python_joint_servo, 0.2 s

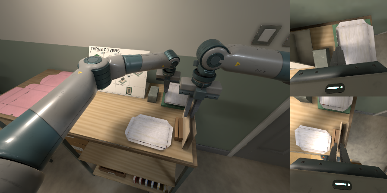R joints 98 40 -83 124 -79 96 -85, 481 -163 148, 0 0 -100, -18 -98 0, 13. L joints 91 0 -94 64 -102 76 -124, 760 -95 58, 30 -5 -95, -18 -98 0, 0. Torso joints 662. Base. Camera 141 4 535, 75 5 -66, 6 -100 0
right.servo_j([1.703, 0.704, -1.456, 2.171, -1.380, 1.676, -1.477])
right.gripper.move(0.013)
left.servo_j([1.594, 0.001, -1.647, 1.116, -1.779, 1.327, -2.167])
left.gripper.move(0.000)
torso.move(0.662)
base.move(0.000, 0.000, 0.000)

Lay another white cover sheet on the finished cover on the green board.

right.servo_j([1.703, 0.699, -1.456, 2.170, -1.380, 1.676, -1.474])
